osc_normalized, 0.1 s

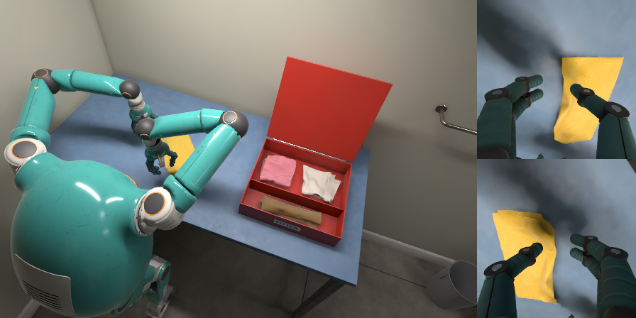R 325 -73 76, 10 -8 -99, -73 68 -13, 40, tips 0 -29 145, 12 28 147, -12 28 147. L 471 82 78, 9 -9 -99, 72 -68 13, 39, tips 0 29 145, 12 -28 147, -12 -27 146. Base. Camera -245 -520 1053, 59 15 -79, 34 -94 7

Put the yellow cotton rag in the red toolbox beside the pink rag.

[0.022, -0.012, 0.019, 0.011, 0.012, 0.037, 0.37, 0.000, 0.000, 0.000, 0.000, 0.000, 0.000, 0.000, 0.000, 0.000, -0.008, -0.002, 0.018, 0.011, 0.014, 0.037, 0.38, 0.000, 0.000, 0.000, 0.000, 0.000, 0.000, 0.000, 0.000, 0.000, 0.000, 0.000, 0.000]
